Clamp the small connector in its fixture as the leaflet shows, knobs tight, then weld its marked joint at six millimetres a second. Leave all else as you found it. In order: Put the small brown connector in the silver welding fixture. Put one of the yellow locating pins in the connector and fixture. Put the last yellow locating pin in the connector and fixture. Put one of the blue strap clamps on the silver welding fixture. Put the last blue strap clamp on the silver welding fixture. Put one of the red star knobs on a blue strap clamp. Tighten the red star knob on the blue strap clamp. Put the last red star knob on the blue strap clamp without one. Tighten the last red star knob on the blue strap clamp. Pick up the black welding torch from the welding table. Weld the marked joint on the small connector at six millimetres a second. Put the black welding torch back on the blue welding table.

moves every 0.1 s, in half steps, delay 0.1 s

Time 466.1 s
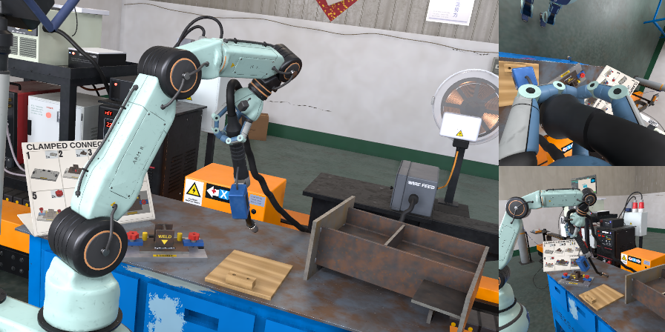C515 R487572585444583500435456562003t500485631i505495633m495497634e459528525

hold
hold
hold
hold
hold
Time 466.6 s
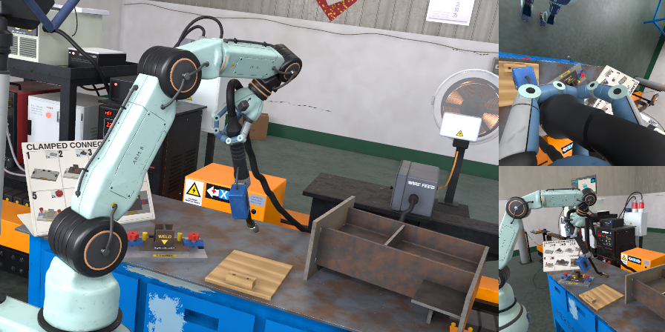C515 R487572585444583500435456562003t500485631i505495633m495497634e459528525

hold
hold
hold
hold
hold
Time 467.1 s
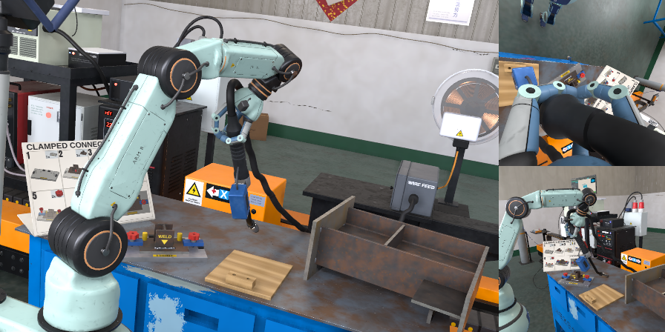C515 R487572585444583500435456562003t500485631i505495633m495497634e459528525

hold
hold
hold
hold
hold
hold
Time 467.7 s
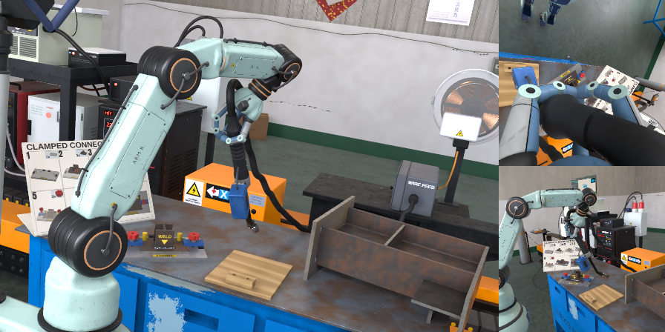C515 R487572585444583500435456562003t500485631i505495633m495497634e459528525

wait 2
B502501500
B503502500
B504503500
B505504500
B507505500
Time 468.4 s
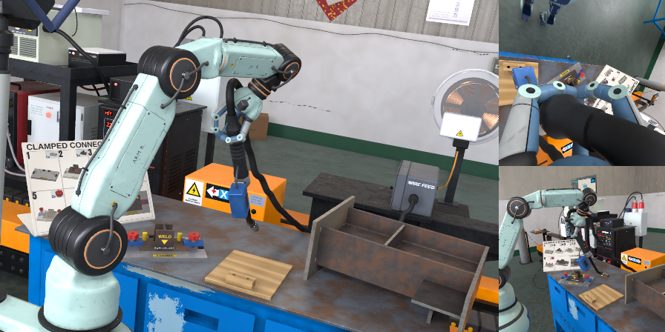C515 R486571588444583500435456562003t500485631i505495633m495497634e459528527

B507505500
B508506501
B508506501
B508506500
B508506500
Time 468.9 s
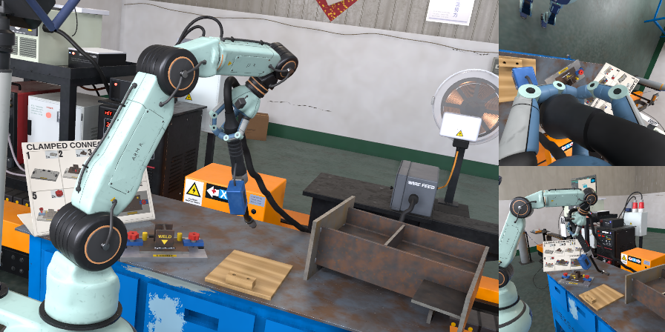C515 R485571593444583500434456561003t500485631i505495633m495497634e457528532

B508506500
B508505500
B507505500
B506504500
B505503500
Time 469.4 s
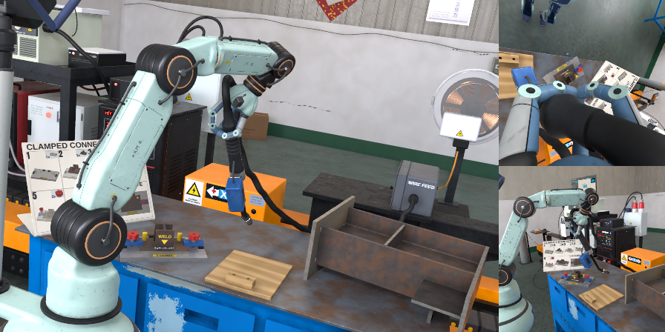C515 R484571597444583500434456561003t500485631i505495633m495497634e456528537

B504503500
R501488497507500492500
B501501500
hold
B502501500
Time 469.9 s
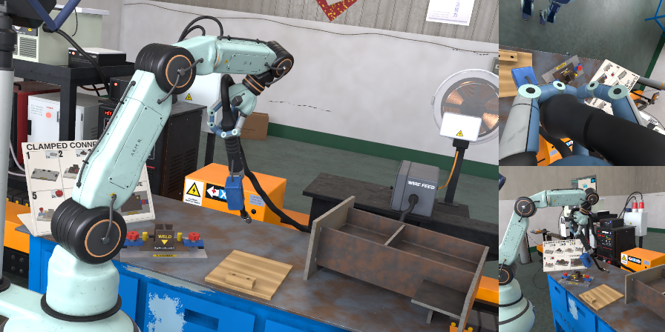C515 R483571599445583500434456561003t500485631i505495633m495497634e456527538

R501490497 B503502501
B504503501
B505504500
B506504500
B507505500
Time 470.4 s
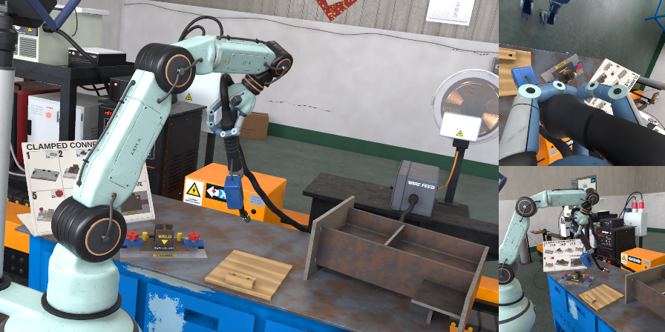C515 R482571601445583500434456561003t500485631i505495633m495497634e455527541

B507505500
B508506500
B508506500
B508506500
B508506501
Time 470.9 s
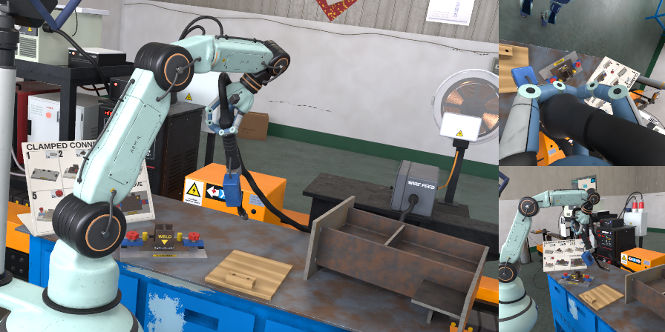C515 R481571607445583500434456561003t500485631i505495633m495497634e453527546

B508506501
B507505500
B506504500
B506504500
B505503500
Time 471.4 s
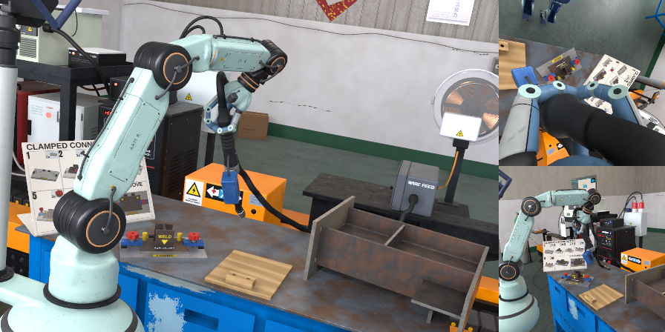C515 R480571611445583500434456561003t500485631i505495633m495497634e452527550

B503502500
hold
hold
B501501500
B503502500
